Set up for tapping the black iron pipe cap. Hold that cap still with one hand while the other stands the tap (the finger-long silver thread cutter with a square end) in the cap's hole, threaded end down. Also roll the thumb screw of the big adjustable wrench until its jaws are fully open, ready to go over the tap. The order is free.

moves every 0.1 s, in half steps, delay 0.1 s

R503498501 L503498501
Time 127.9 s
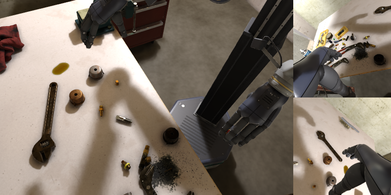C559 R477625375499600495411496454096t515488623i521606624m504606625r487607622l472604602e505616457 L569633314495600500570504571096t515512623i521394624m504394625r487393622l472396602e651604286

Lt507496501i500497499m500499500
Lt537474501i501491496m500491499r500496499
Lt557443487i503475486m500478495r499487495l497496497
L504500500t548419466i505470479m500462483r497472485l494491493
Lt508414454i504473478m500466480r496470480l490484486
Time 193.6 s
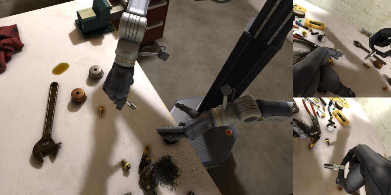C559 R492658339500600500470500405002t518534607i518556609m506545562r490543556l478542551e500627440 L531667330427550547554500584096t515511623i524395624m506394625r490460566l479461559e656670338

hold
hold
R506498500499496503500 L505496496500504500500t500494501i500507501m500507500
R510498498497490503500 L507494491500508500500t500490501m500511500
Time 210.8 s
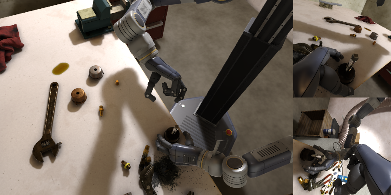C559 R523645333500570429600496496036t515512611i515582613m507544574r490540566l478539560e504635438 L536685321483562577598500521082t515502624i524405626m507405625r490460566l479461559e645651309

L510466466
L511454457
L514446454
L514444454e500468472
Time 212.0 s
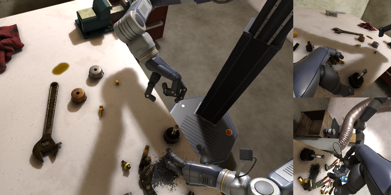C559 R523645333500570429600496496036t515512611i515582613m507544574r490540566l478539560e504635438 L540665302483562577598500522082t515502624i524405626m507405625r490460566l479461560e645640299

hold
hold
hold
hold
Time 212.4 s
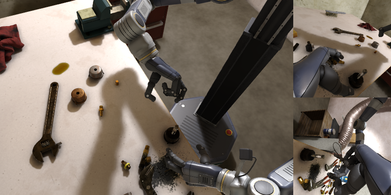C559 R523645333500570429600496496036t515512611i515582613m507544574r490540566l478539560e504635438 L540665302483562577598500522082t515502624i524405626m507405625r490460566l479461560e645641299

hold
hold
hold
hold
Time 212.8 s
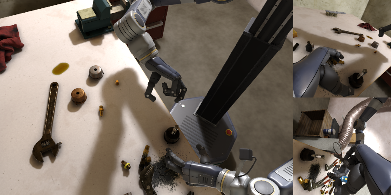C559 R523645333500570429600496496036t515512611i515582613m507544574r490540566l478539560e504635438 L540665302483562577598500522082t515502624i524405626m507405625r490460566l479461560e645641299

hold
hold
hold
hold
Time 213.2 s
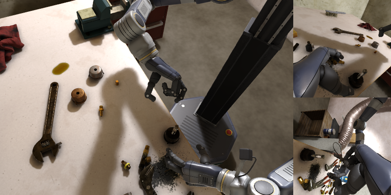C559 R523645333500570429600496496036t515512611i515582613m507544574r490540566l478539560e504635438 L540665302483562577598500522082t515502624i524405626m507405625r490460566l479461560e645641299

hold
hold
hold
hold
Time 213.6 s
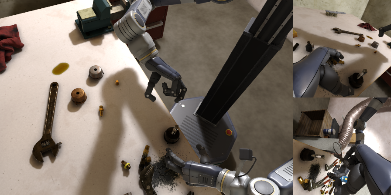C559 R523645333500570429600496496036t515512611i515582613m507544574r490540566l478539560e504635438 L540665302483562577598500522082t515502624i524405626m507405625r490460566l479461560e645641299

done
